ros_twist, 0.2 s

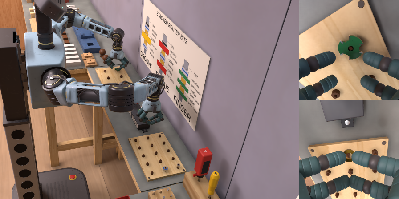R 469 -229 76, -7 -11 -99, 99 -10 -6, 6, tips 19 -11 109, 19 11 109, -19 6 108, -19 -6 108. L 463 373 34, 0 0 -100, 88 -47 0, 31, tips 19 24 110, 19 -24 109, -19 -23 109, -19 23 109. Base. Camera 6 -1347 1044, 31 76 -57, 94 -32 9

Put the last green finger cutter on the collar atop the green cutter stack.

right_twist: {linear: {x: 0.026, y: 0.091, z: 0.051}, angular: {x: 0.35, y: 0.06, z: 1.87}}
right_gripper: {position: 0.000}
right_thumb: {thumb_x: 0.000, thumb_y: 0.000, thumb_z: 0.000}
right_index: {index_x: 0.000, index_y: 0.000, index_z: 0.000}
right_middle: {middle_x: 0.000, middle_y: 0.000, middle_z: 0.000}
right_ring: {ring_x: 0.000, ring_y: 0.000, ring_z: 0.000}
left_twist: {linear: {x: 0.000, y: 0.000, z: 0.000}, angular: {x: 0.00, y: 0.00, z: 0.00}}
left_gripper: {position: 0.031}
left_thumb: {thumb_x: 0.000, thumb_y: 0.000, thumb_z: 0.000}
left_index: {index_x: 0.000, index_y: 0.000, index_z: 0.000}
left_middle: {middle_x: 0.000, middle_y: 0.000, middle_z: 0.000}
left_ring: {ring_x: 0.000, ring_y: 0.000, ring_z: 0.000}
cmd_vel: {linear: {x: 0.000, y: 0.000}, angular: {z: 0.00}}
